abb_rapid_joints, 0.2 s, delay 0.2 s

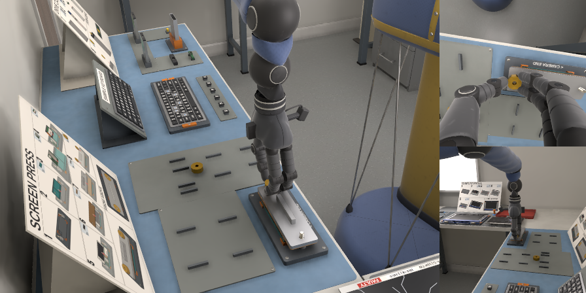R joints 94 5 -103 87 -78 5 90, 753 150 56, 0 0 -100, 16 99 0, 19, tips 0 -21 176, 15 20 178, -15 21 178. Torso joints 688. Camera 1212 802 703, -38 -73 -57, -86 50 -7
MoveAbsJ [94.4,5.5,-103.0,86.7,-77.7,5.0,90.3], vmax, fine, tool0;
g_MoveTo 18.6;
Set_thumb [0.0,-20.6,176.0];
Set_index [15.2,20.2,177.8];
Set_middle [-15.2,20.7,177.9];
Set_torso [687.7];

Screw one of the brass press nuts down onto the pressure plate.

MoveAbsJ [91.3,5.9,-98.4,86.1,-81.9,1.8,134.4], vmax, fine, tool0;
g_MoveTo 3.2;
Set_thumb [0.0,-10.5,172.1];
Set_index [15.2,13.1,174.6];
Set_middle [-15.2,11.7,174.9];
Set_torso [686.3];
